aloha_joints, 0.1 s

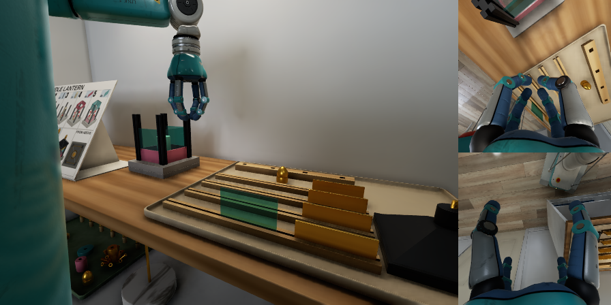R joints 107 78 -68 120 121 -99 10, 354 -246 1051, 0 0 -100, 50 86 0, 126, tips 0 -73 123, 72 0 123, 0 72 123, -72 0 123. L joints 68 109 -57 108 -71 91 53, 365 506 969, 0 0 -100, 83 56 0, 18, tips 0 16 123, 15 0 123, 0 -16 123, -16 0 123. Torso joints 341. Base. Head 51 12. Camera 136 73 984, 61 76 -21, 78 -63 0
[1.190, 1.894, -0.992, 1.887, -1.242, 1.593, 0.929, 0.14, 0.000, 0.016, 0.123, 0.015, 0.000, 0.123, 0.000, -0.016, 0.123, -0.016, 0.000, 0.123, 1.872, 1.354, -1.186, 2.099, 2.110, -1.724, 0.175, 1.00, 0.000, -0.073, 0.123, 0.072, 0.000, 0.123, 0.000, 0.072, 0.123, -0.072, 0.000, 0.123, 0.341, 0.000, 0.000, 0.000, 0.895, 0.213]

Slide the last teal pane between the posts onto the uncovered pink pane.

[1.274, 1.846, -1.036, 2.067, -1.247, 1.567, 0.900, 0.14, 0.000, 0.015, 0.123, 0.015, 0.000, 0.123, 0.000, -0.016, 0.123, -0.016, 0.000, 0.123, 1.871, 1.354, -1.186, 2.099, 2.109, -1.723, 0.175, 1.00, 0.000, -0.073, 0.123, 0.072, 0.000, 0.123, 0.000, 0.072, 0.123, -0.072, 0.000, 0.123, 0.341, 0.000, 0.000, 0.000, 0.895, 0.213]
